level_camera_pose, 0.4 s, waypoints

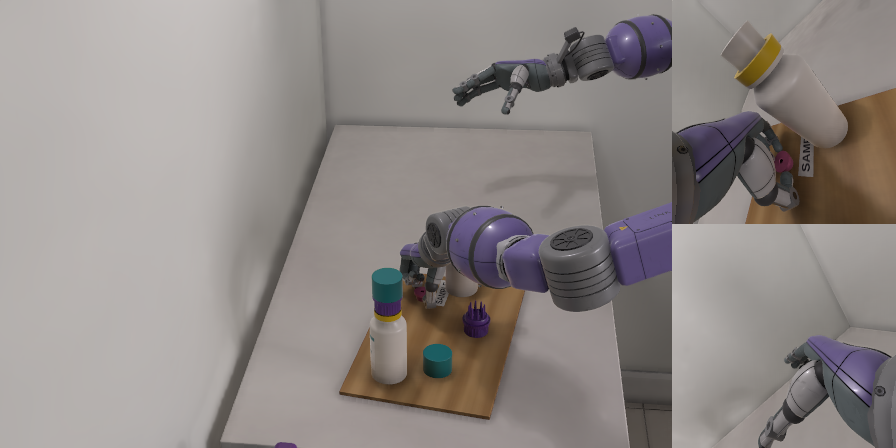R 240 803 1800, -70 36 -62, -67 0 75, 96, tips 15 -12 123, 21 106 124, 4 106 125, -13 107 122. L 103 1052 1519, -17 98 -4, 27 1 -96, 20, tips 17 -22 106, 17 -70 108, 6 -43 74, -10 -40 66. Base. Camera 1063, -2 51 86, 100 4 0
R560701700430536438433500575096t500500500i500500500m500500500r500500500 L526763630483598496527501404020t500500500i500500500m500500500r500500500 B500500500

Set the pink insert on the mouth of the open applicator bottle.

L526763630483598496527501404013t500496500i500507500r500501500
